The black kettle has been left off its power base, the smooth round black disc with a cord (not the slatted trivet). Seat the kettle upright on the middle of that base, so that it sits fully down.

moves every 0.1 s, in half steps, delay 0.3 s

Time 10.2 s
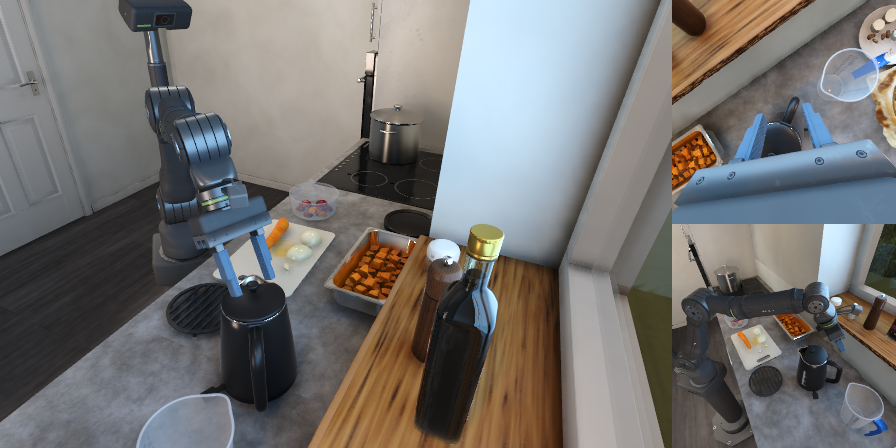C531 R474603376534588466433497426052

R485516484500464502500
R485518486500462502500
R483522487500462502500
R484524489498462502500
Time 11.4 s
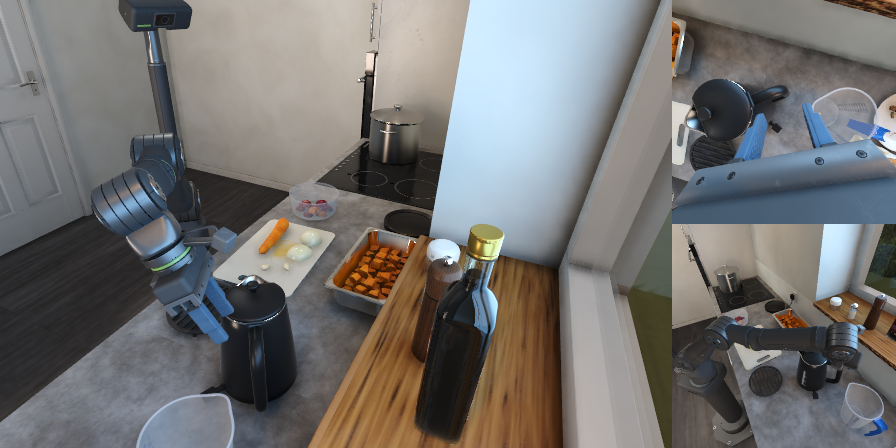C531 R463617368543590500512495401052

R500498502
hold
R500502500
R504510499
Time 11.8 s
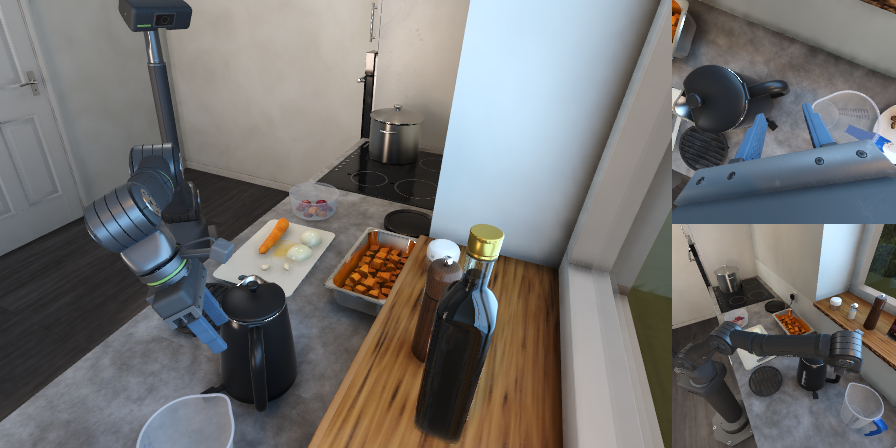C531 R462620367543590504520495402052

R512522500
R522544500502500502500
R530562499
R535572500
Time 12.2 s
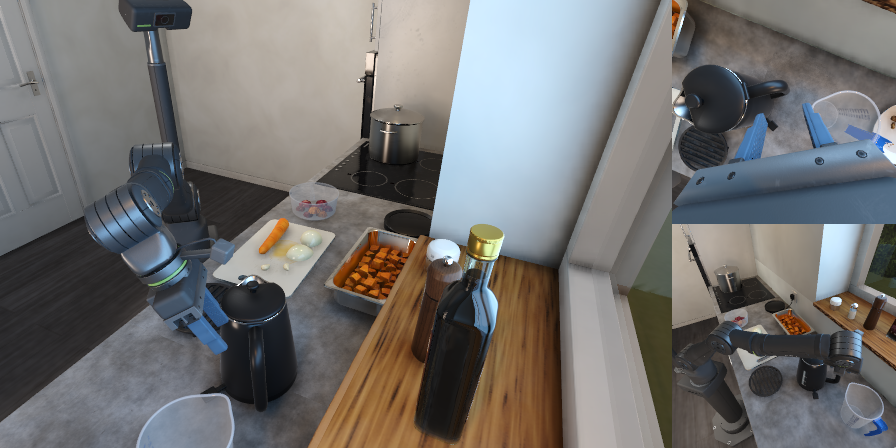C531 R463620367543590503520494402052

R533566502
R531562501
R527556501502500500500
R523552502
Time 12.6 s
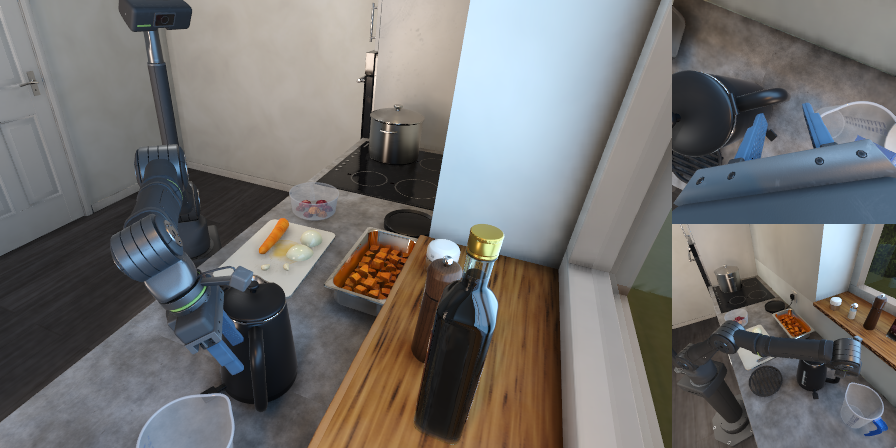C531 R469632367542591505520496402052

R521548502500500500500
R517536503
R513526502
R506514501
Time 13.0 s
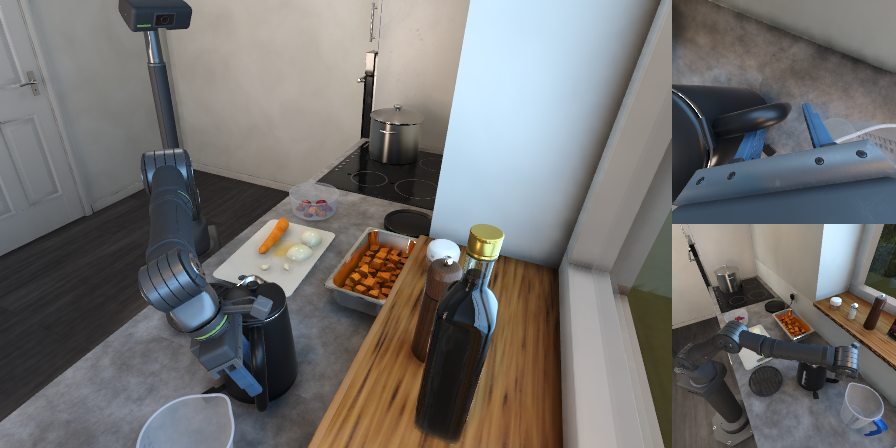C531 R475645368542590506520497402052

hold
hold
hold
R500500500500500500460
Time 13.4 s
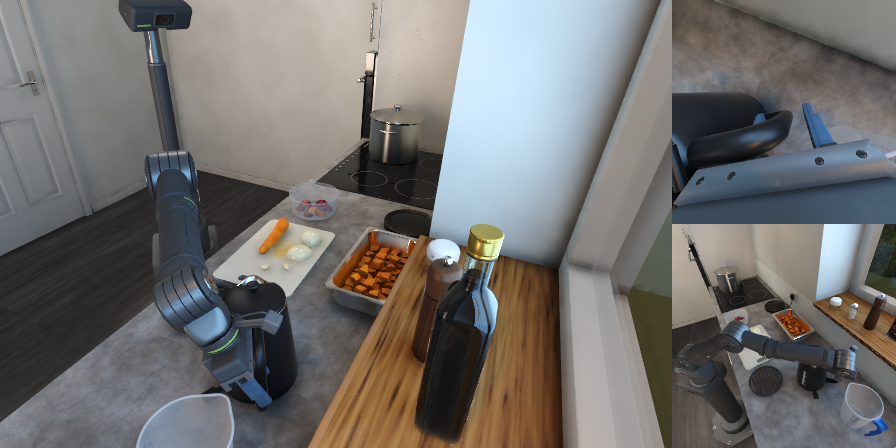C531 R477651368542590505520496402052

R500500500500500500460
R500500500500500500460
hold
R500500500500500500460
R500498498500500500472
R500498500
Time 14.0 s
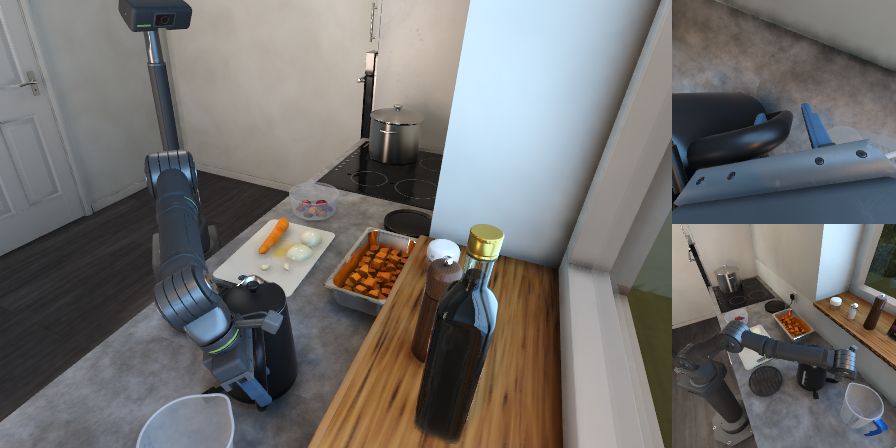C531 R477651368542590505520496402050

hold
hold
hold
hold
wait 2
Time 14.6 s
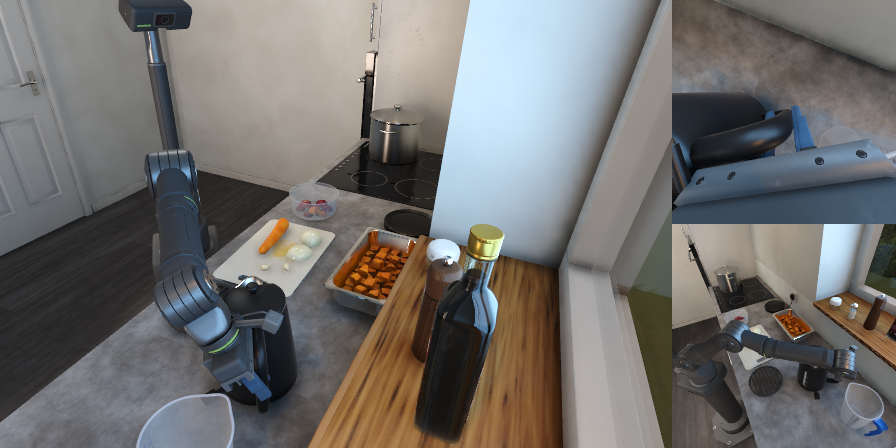C531 R478651368542590504520495402023

R498496502
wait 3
R498492502
R498488502
R498478502
R498470502
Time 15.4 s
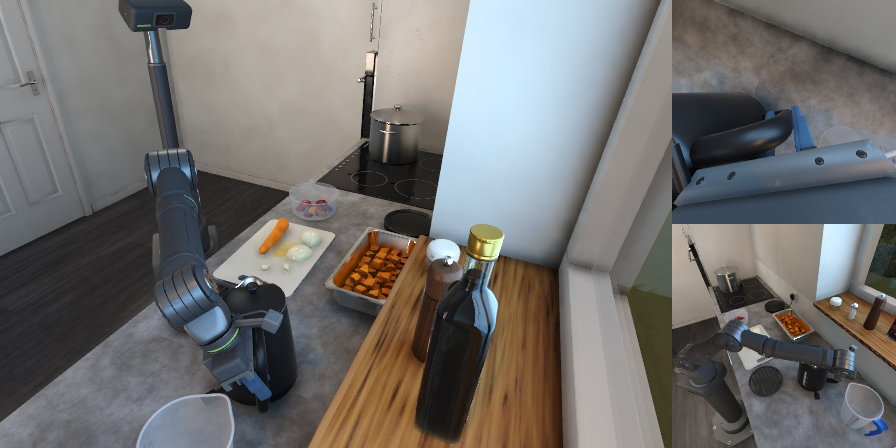C531 R477651368543590504520495402023

R498462502
R498466502506500501500
R498474502
R498484502
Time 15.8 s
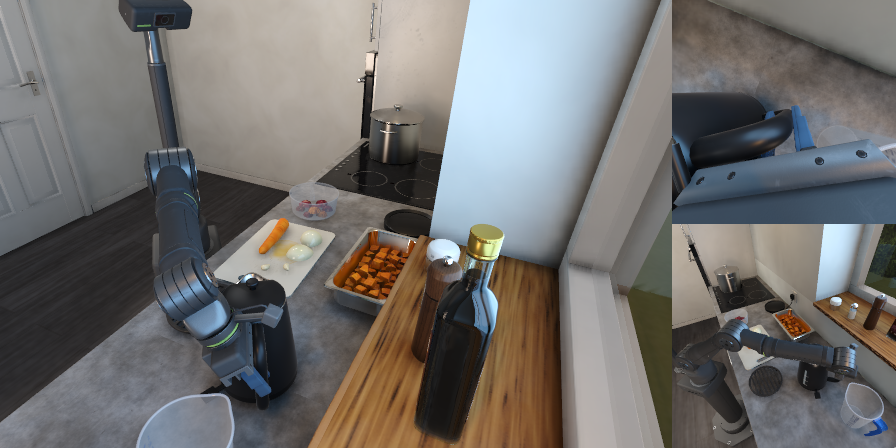C531 R477648368542590503520494402023

hold
R499494504506500501500
R498496502509500503500
hold
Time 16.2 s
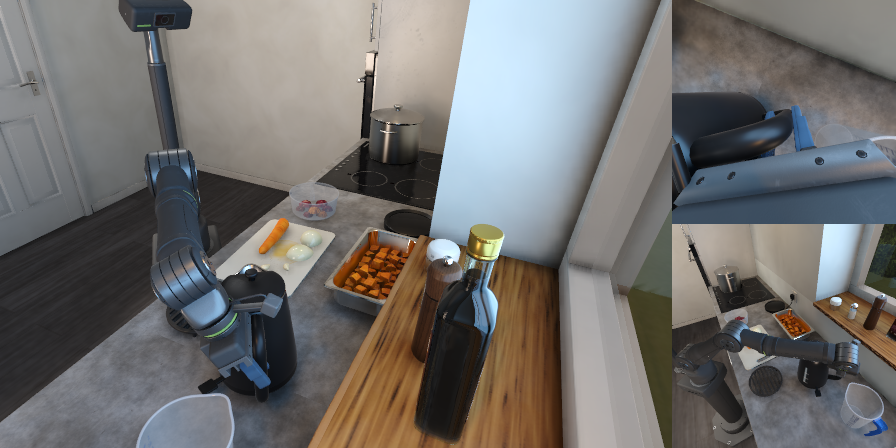C531 R478643368542590503520494402023

hold
hold
hold
R497498507508500501500
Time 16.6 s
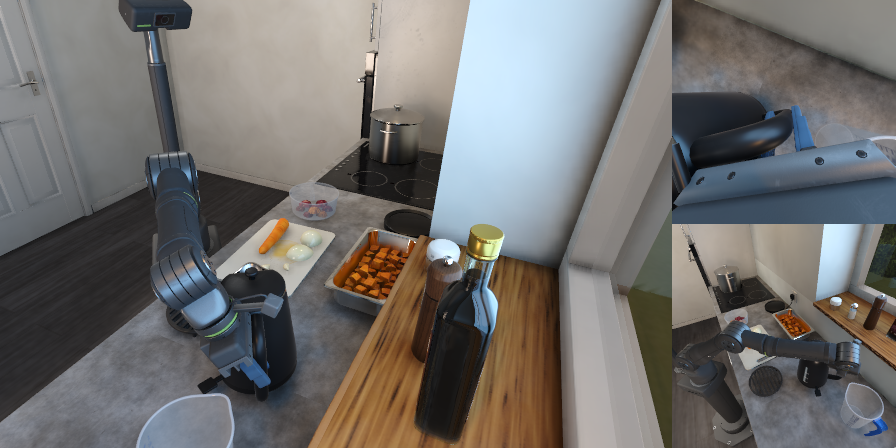C531 R478643368542591505520496402023

hold
R497498505
hold
hold
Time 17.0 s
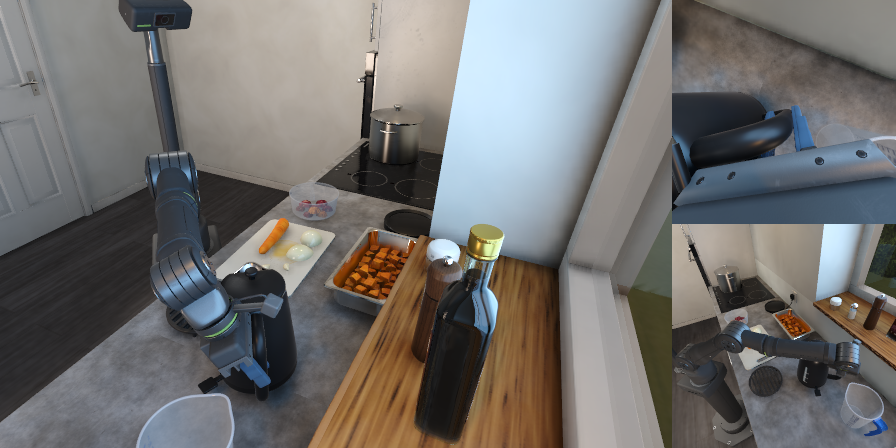C531 R477643368542591505520496402023

R499488508
R502480514
R506468521
R510460531506502501500
R516448546
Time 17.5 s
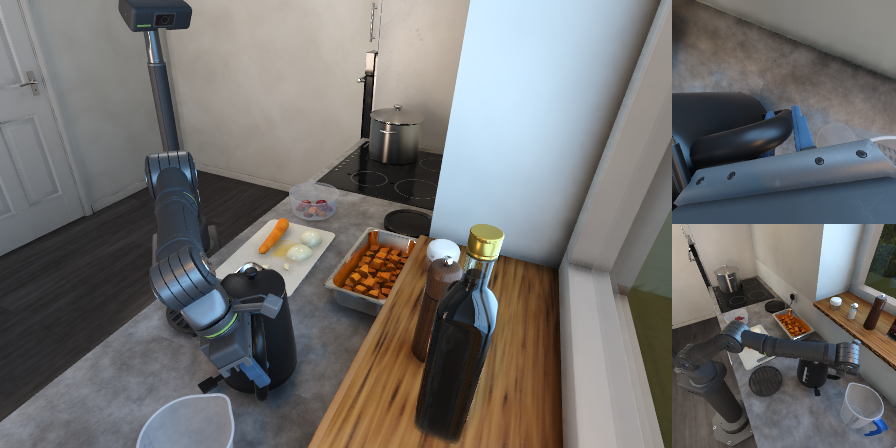C531 R477643368542591505520496402023

R523442559504504501500
R525446573504508501500
R529454584506510501500
R533466594508512501500
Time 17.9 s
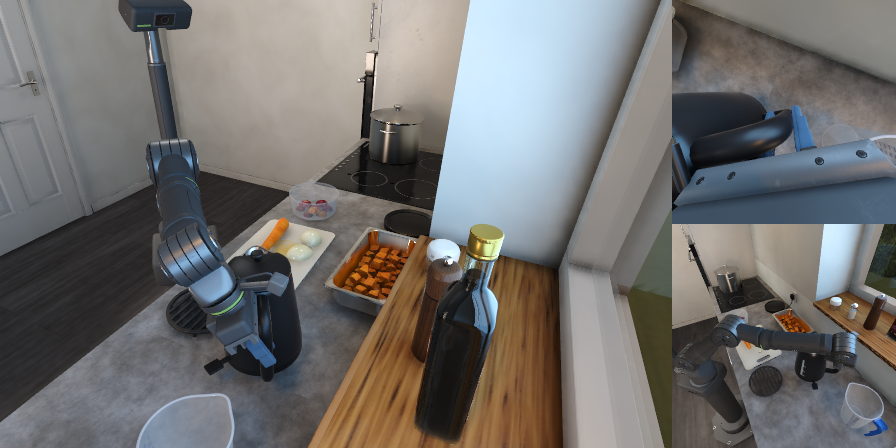C531 R480635374542591505519497402023

R533478596506514501500
R534486602506514501500
R533492604506516501500
R535494606506516501500
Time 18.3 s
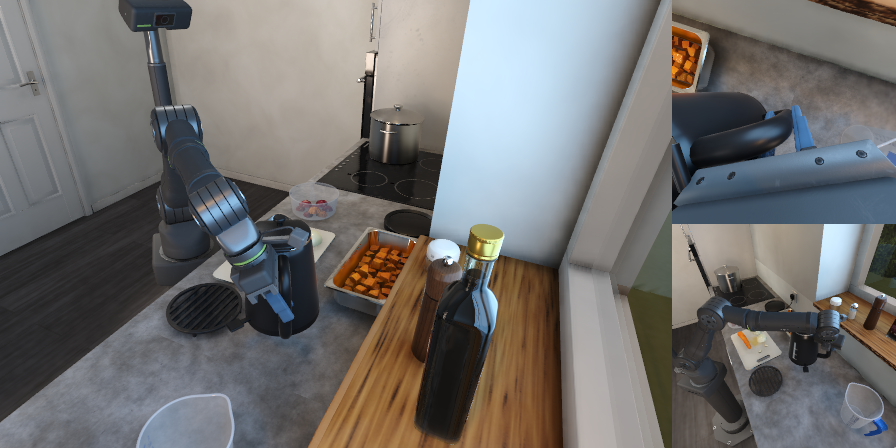C531 R487626391542591501512496401023

R535494606506516501500
R535494606508516501500
R535494606508516499500
R536494601508516499500
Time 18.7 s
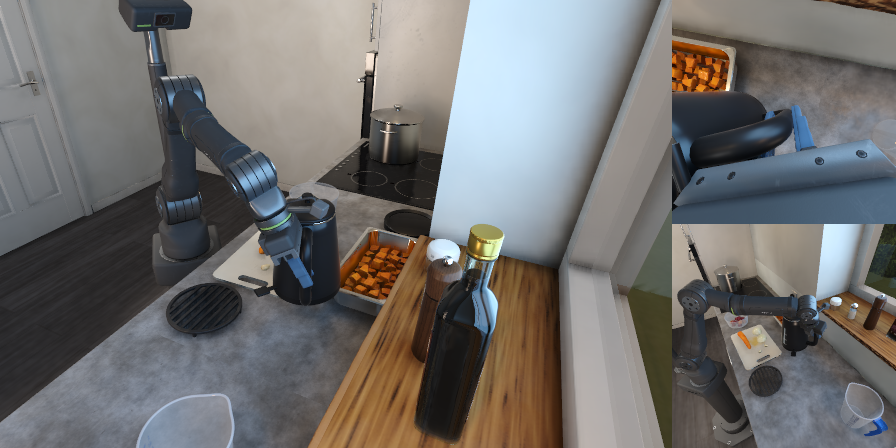C531 R495625413542591495500495400023

R538494603506516499500
R541494605506518501500
R542496602508518499500
R542496598508516499500
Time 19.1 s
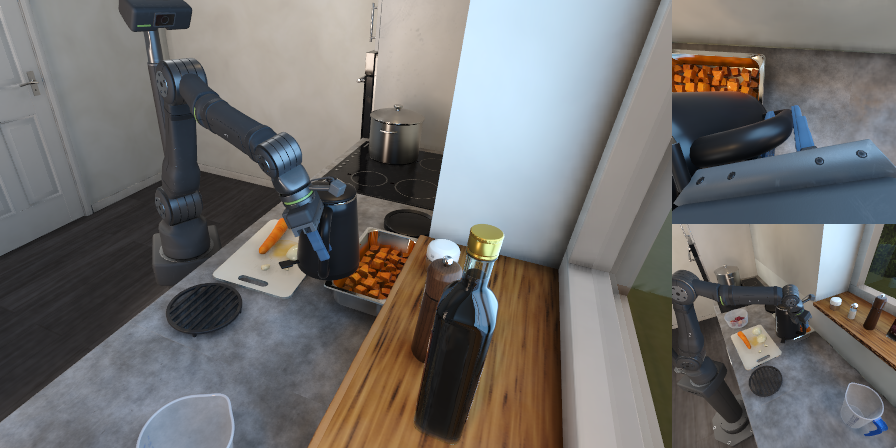C531 R502625432541591491488495401023

R544494600506516499500
R546494601506516499500
R548494597506516497500
R550494599508516497500
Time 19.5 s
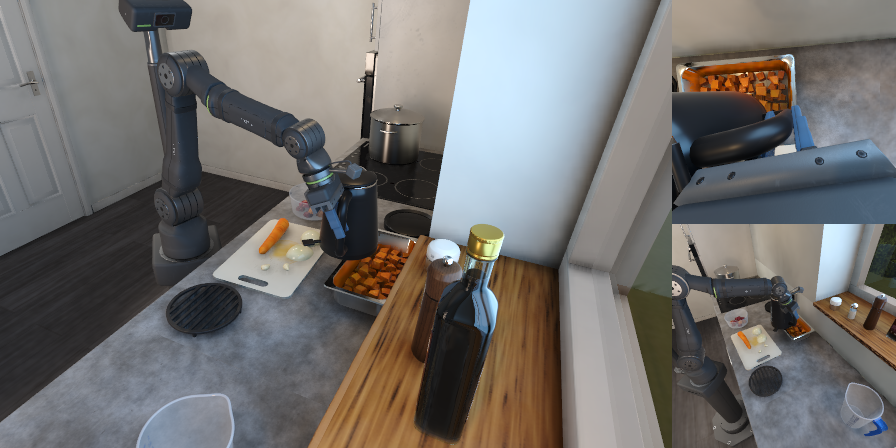C531 R512625457539591485474495404023

R552494598508516497500
R552494597506516497500
R554496598506518499500
R555496596506518499500
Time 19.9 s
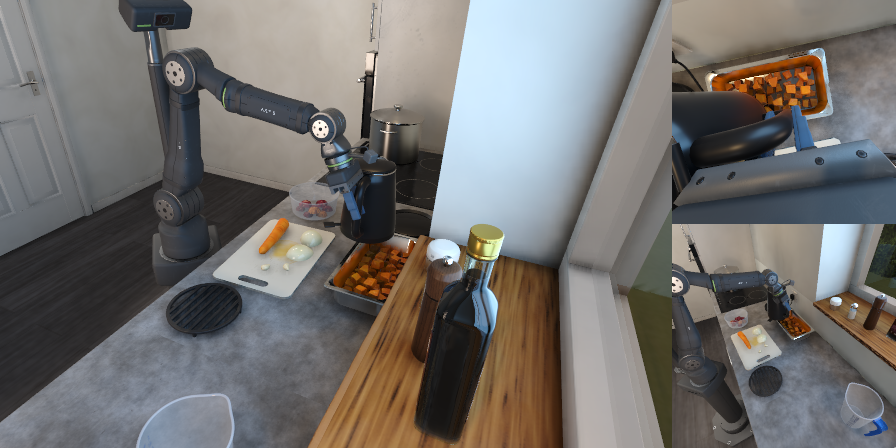C531 R523625478536591479462494408023

R555494594506516497500
R553494592505514495500
R555498594505516495500
R551508584506514497500
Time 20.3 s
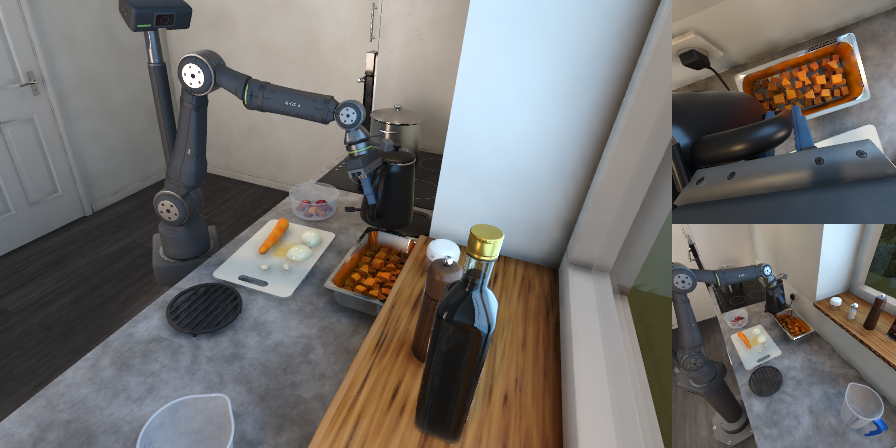C531 R535625499532591475449494414023

R546522575506512497500
R535538559503510495500
R524548543503508495500
R515550526
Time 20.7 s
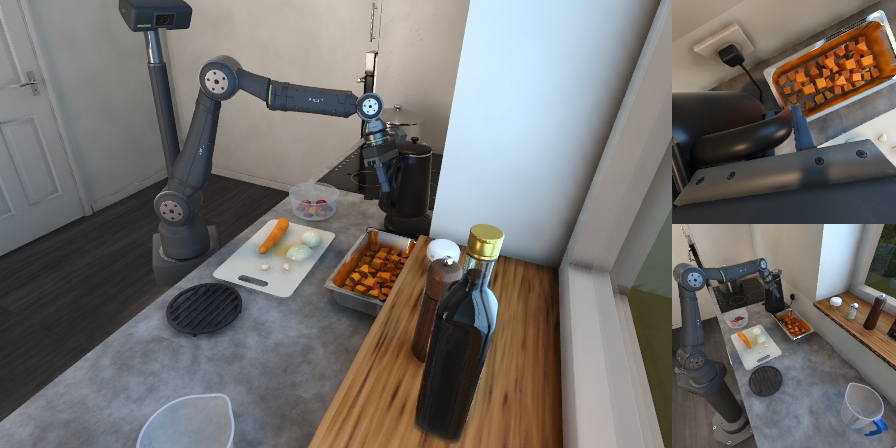C531 R547626518529591471440494421023

R507544515
R501530508506500497500
R501518504
hold
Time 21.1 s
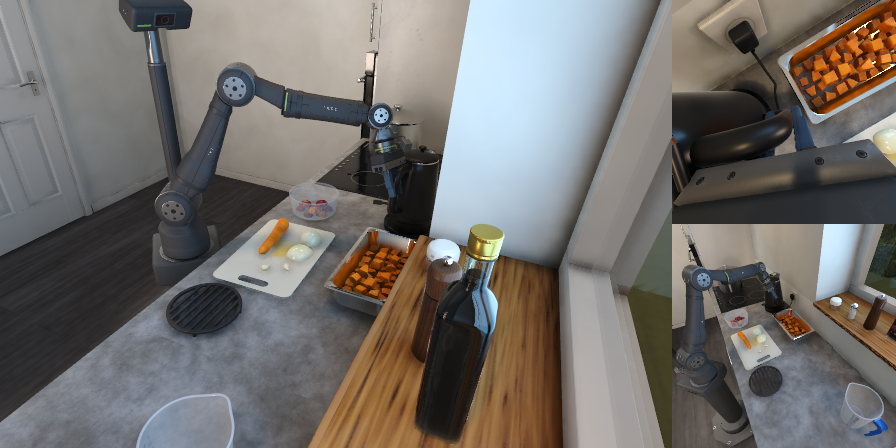C531 R553637527527591469435493425023

hold
R500494502
R500494502505500493500
hold
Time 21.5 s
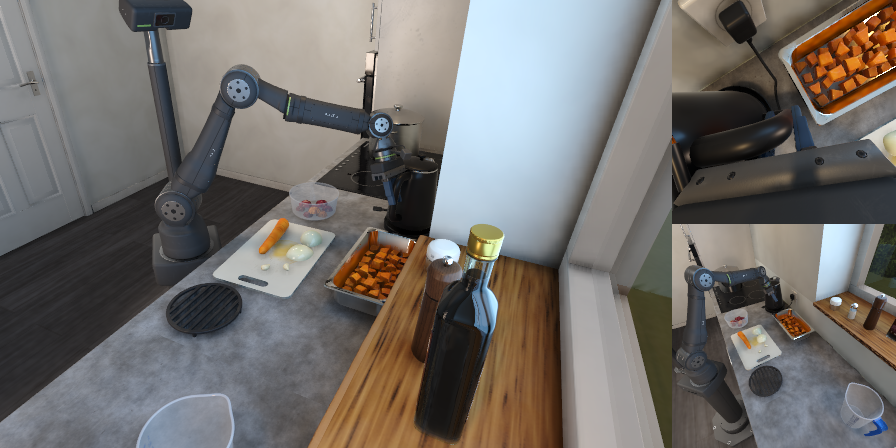C531 R553643528527591469435493425023

R500494500503500495500
R500496500503500495500
R500496502
hold
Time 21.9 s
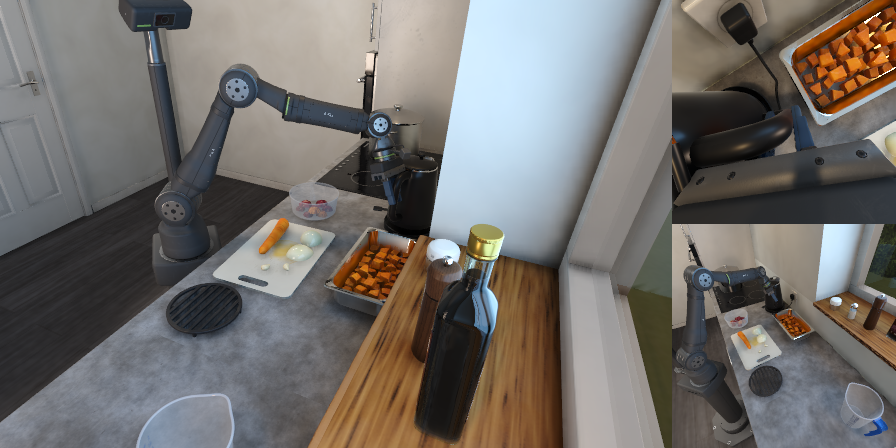C531 R553642528528591469435495425023

hold
R500494502503500495500
R500498502
R501504504505500495500
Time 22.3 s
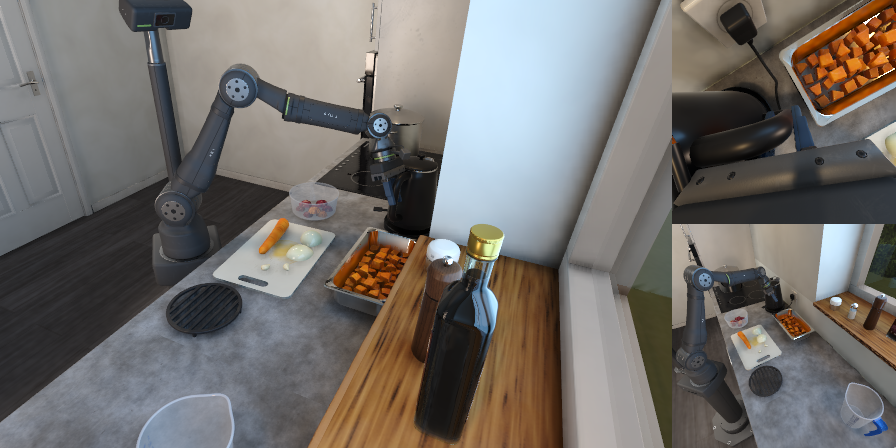C531 R553642528528591469435494425023

R503508504507500495500
R502510502
R500510500
R500508502
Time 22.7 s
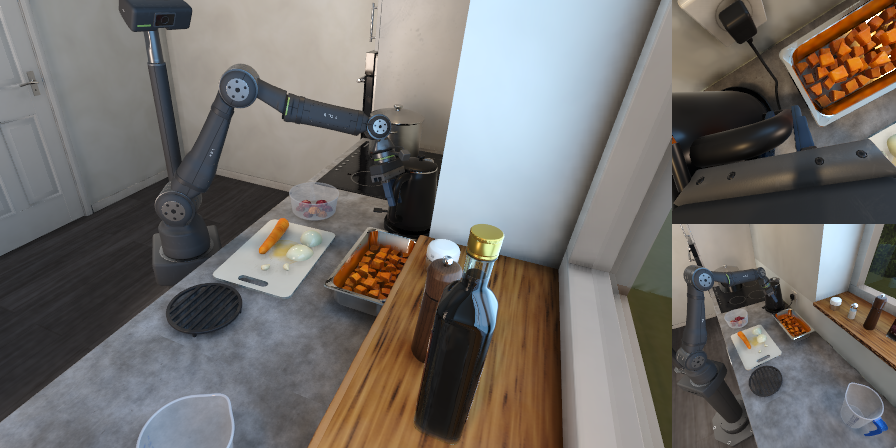C531 R553644528529591469435495425023

R500504502
hold
hold
hold
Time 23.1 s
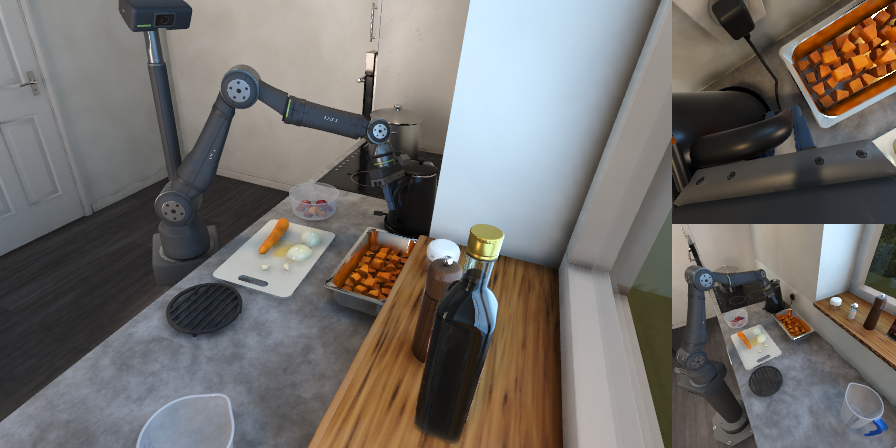C531 R553647528529591469434495425023

hold
hold
R502492502
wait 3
R500498500
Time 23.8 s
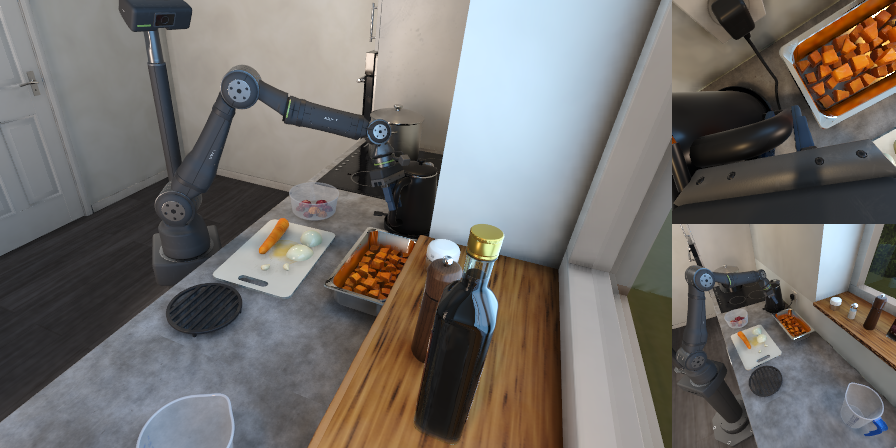C531 R554647528529591469435495425023

R500500502
R500500502
hold
hold
R500494500
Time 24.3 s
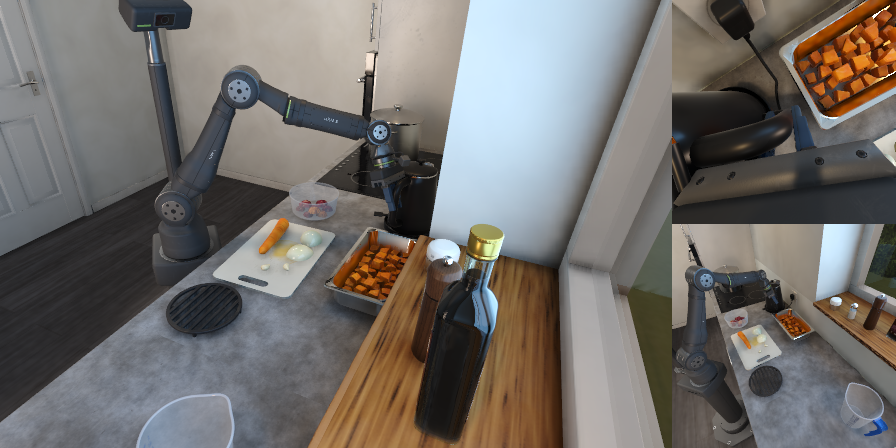C531 R554647528529591469434496425023

hold
hold
hold
R500500502500500500529
hold
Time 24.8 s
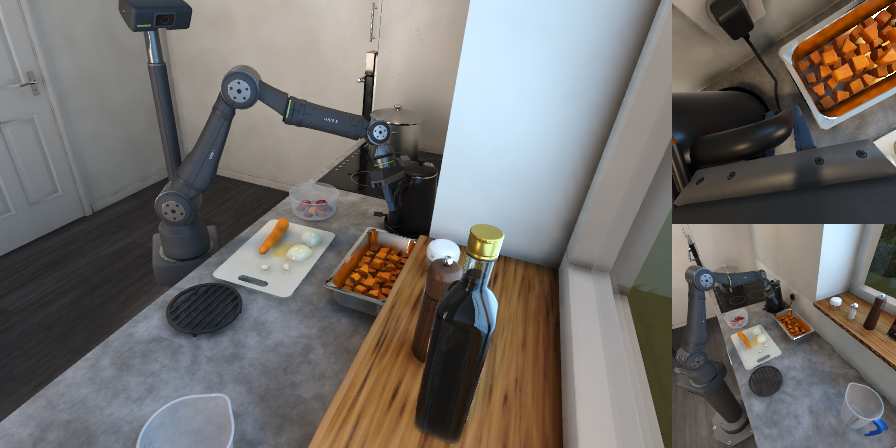C531 R554647528529591469435495425023

hold
hold
hold
hold
hold
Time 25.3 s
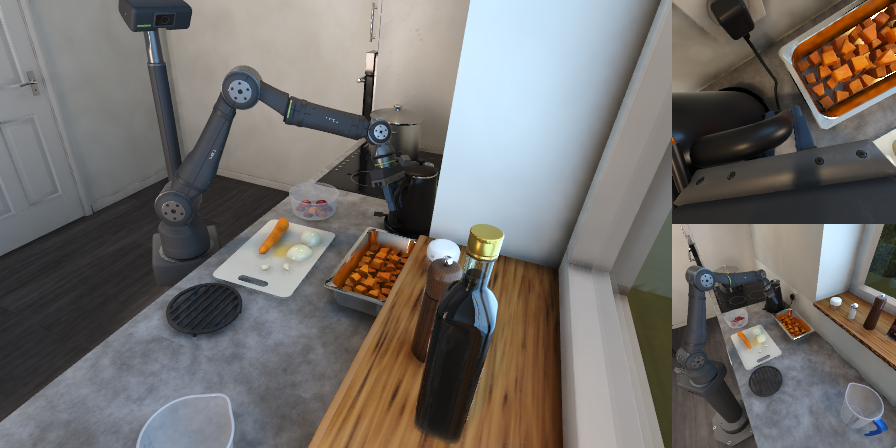C531 R554647528528591468434494425033

R496494503
R493484507
R487464517
R480444524
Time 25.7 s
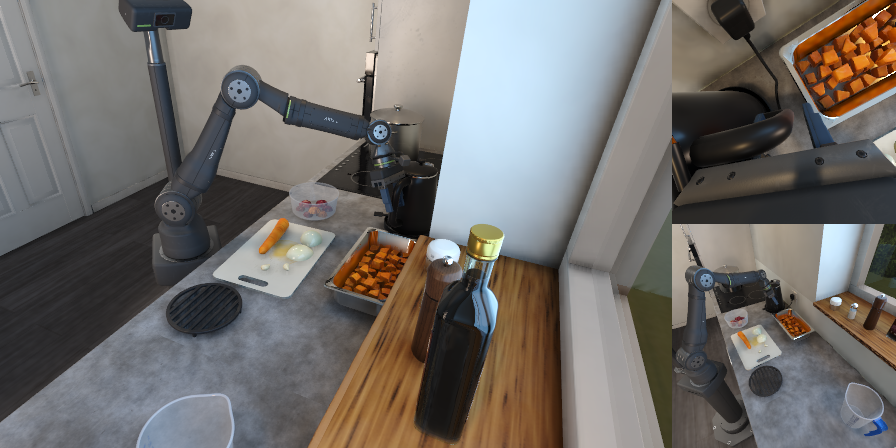C531 R554647528529591469434495425052

R470426528
R467414532
R465408535
R467410532500500500500
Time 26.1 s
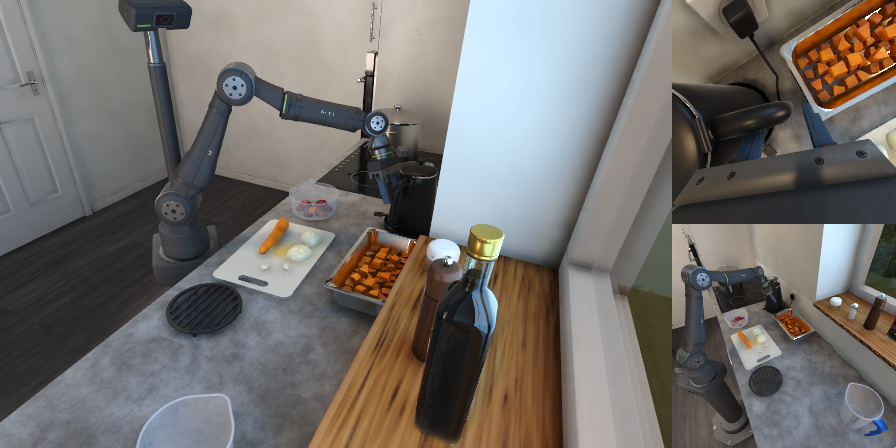C531 R552642530529591469435495425052

R469416532
R471422530
R478444522
R484460515
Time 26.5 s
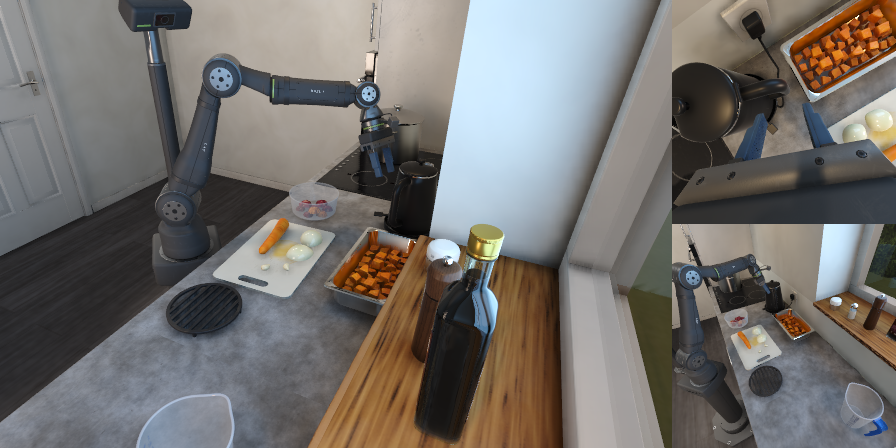C531 R545623537529591469435496425052

R495482505
R498492502
hold
hold
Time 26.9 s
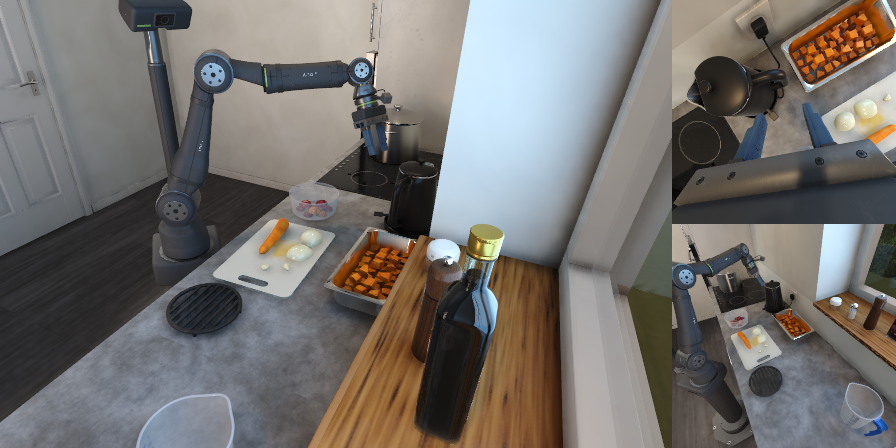C531 R539608543529591469435496424052

hold
hold
hold
R500502498
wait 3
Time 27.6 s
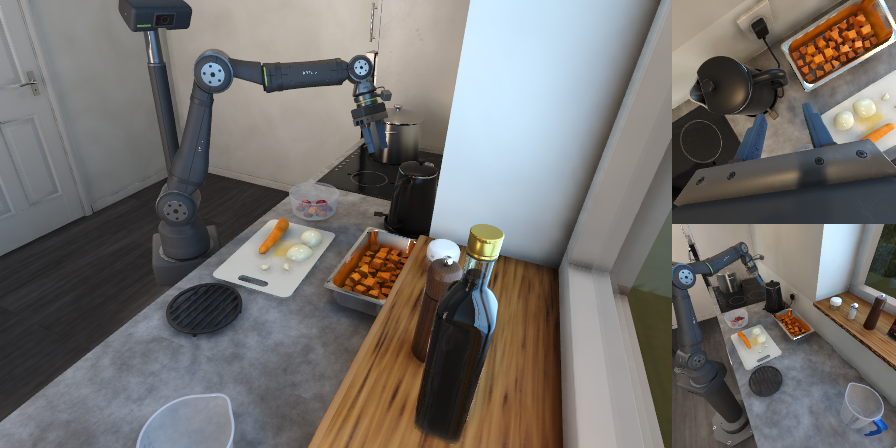C531 R539607544529591469435496425052

hold
hold
hold
hold
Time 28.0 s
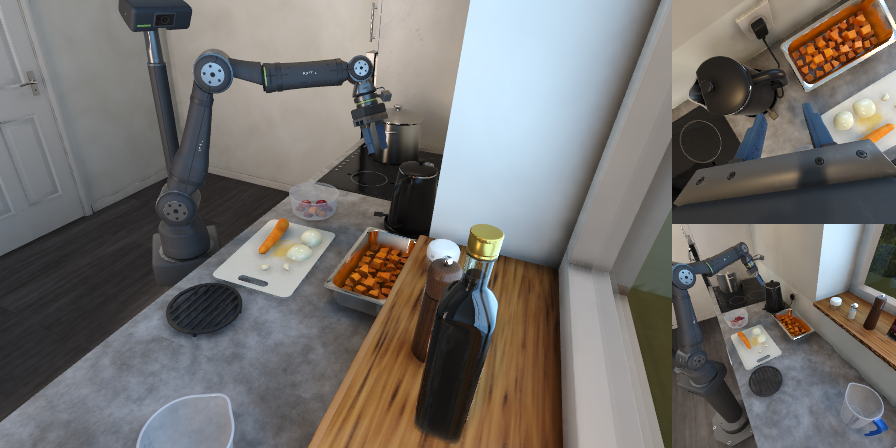C531 R538607543529591469435496425052

hold
hold
hold
hold
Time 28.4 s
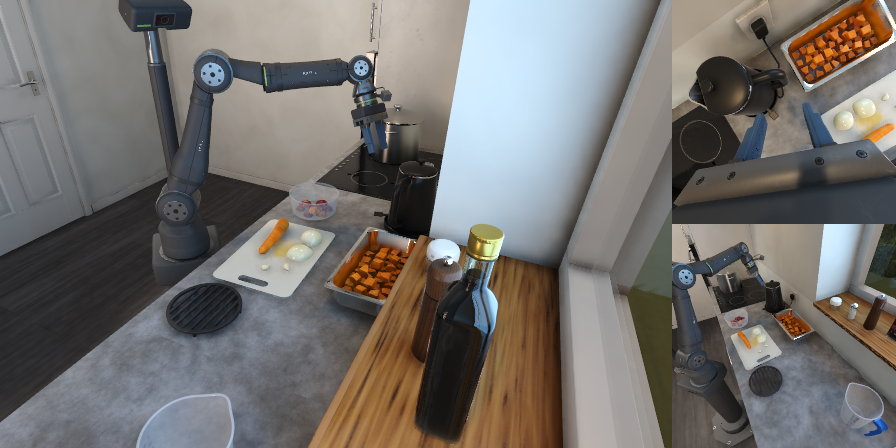C531 R538607543529591469435496425052

done
